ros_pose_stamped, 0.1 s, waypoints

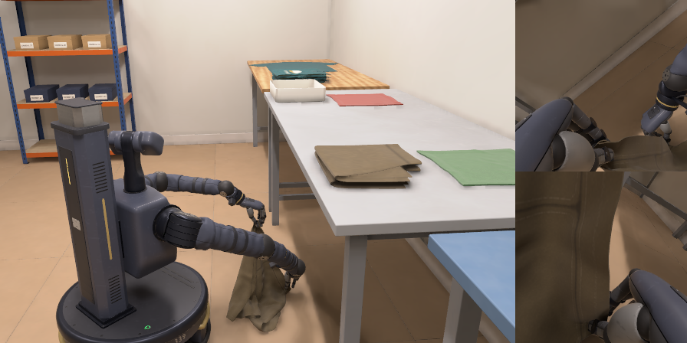R 670 -181 43, 2 22 -98, 82 56 14, 0, tips 17 38 125, 21 48 125, 8 50 127, -12 46 121, -27 88 110. L 620 -60 333, 15 -15 -98, -70 68 -21, 0, tips 16 -38 126, 18 -53 126, 5 -50 127, -13 -47 121, -28 -49 109. Base. Camera -764 -1294 1230, 70 63 -33, 66 -75 -1
right_pose: {position: {x: 0.6703, y: -0.1812, z: 0.0432}, orientation: {x: -0.460, y: -0.881, z: -0.102, w: 0.044}}
right_gripper: {position: 0.0000}
right_thumb: {thumb_x: 0.0167, thumb_y: 0.0384, thumb_z: 0.1250}
right_index: {index_x: 0.0214, index_y: 0.0483, index_z: 0.1250}
right_middle: {middle_x: 0.0083, middle_y: 0.0500, middle_z: 0.1270}
right_ring: {ring_x: -0.0122, ring_y: 0.0464, ring_z: 0.1213}
right_little: {little_x: -0.0274, little_y: 0.0877, little_z: 0.1097}
left_pose: {position: {x: 0.6196, y: -0.0604, z: 0.3326}, orientation: {x: -0.385, y: 0.917, z: -0.097, w: 0.041}}
left_gripper: {position: 0.0000}
left_thumb: {thumb_x: 0.0158, thumb_y: -0.0385, thumb_z: 0.1255}
left_index: {index_x: 0.0181, index_y: -0.0529, index_z: 0.1259}
left_middle: {middle_x: 0.0046, middle_y: -0.0496, middle_z: 0.1270}
left_ring: {ring_x: -0.0129, ring_y: -0.0473, ring_z: 0.1212}
left_little: {little_x: -0.0276, little_y: -0.0488, little_z: 0.1093}
base: {forward: 0.0000, left: 0.0000, turn_left: 0.000}

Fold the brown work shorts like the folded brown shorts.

right_pose: {position: {x: 0.6633, y: -0.1808, z: 0.0532}, orientation: {x: -0.463, y: -0.879, z: -0.104, w: 0.043}}
right_thumb: {thumb_x: 0.0192, thumb_y: 0.0715, thumb_z: 0.1085}
right_index: {index_x: 0.0188, index_y: 0.0302, index_z: 0.1160}
right_middle: {middle_x: 0.0054, middle_y: 0.0382, middle_z: 0.1204}
right_ring: {ring_x: -0.0123, ring_y: 0.0481, ring_z: 0.1221}
right_little: {little_x: -0.0271, little_y: 0.0889, little_z: 0.1097}
left_pose: {position: {x: 0.6167, y: -0.0496, z: 0.3376}, orientation: {x: -0.389, y: 0.915, z: -0.097, w: 0.042}}
left_thumb: {thumb_x: 0.0191, thumb_y: -0.0736, thumb_z: 0.1086}
left_index: {index_x: 0.0197, index_y: -0.0344, index_z: 0.1179}
left_middle: {middle_x: 0.0050, middle_y: -0.0382, middle_z: 0.1206}
